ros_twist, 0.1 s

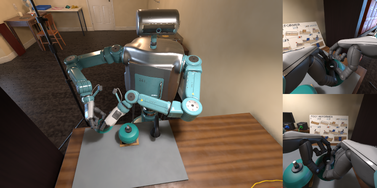R 489 -158 981, -4 63 -78, 100 6 0, 20, tips 13 23 106, 17 70 107, 6 45 62. L 489 -156 980, 1 -63 -77, -100 -2 0, 20, tips 14 -22 107, 17 -69 107, 6 -44 63. Base. Camera 820 150 1566, -71 -21 -67, -29 96 1

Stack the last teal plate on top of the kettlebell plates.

right_twist: {linear: {x: -0.061, y: 0.183, z: 0.027}, angular: {x: 0.00, y: 0.00, z: 0.00}}
right_gripper: {position: 0.005}
right_thumb: {thumb_x: 0.000, thumb_y: 0.000, thumb_z: 0.000}
right_index: {index_x: 0.000, index_y: 0.000, index_z: 0.000}
right_middle: {middle_x: 0.000, middle_y: 0.000, middle_z: 0.000}
left_twist: {linear: {x: -0.060, y: 0.182, z: 0.028}, angular: {x: -0.03, y: -0.07, z: -0.10}}
left_gripper: {position: 0.005}
left_thumb: {thumb_x: 0.000, thumb_y: 0.000, thumb_z: 0.000}
left_index: {index_x: 0.000, index_y: 0.000, index_z: 0.000}
left_middle: {middle_x: 0.000, middle_y: 0.000, middle_z: 0.000}
cmd_vel: {linear: {x: 0.000, y: 0.000}, angular: {z: 0.00}}
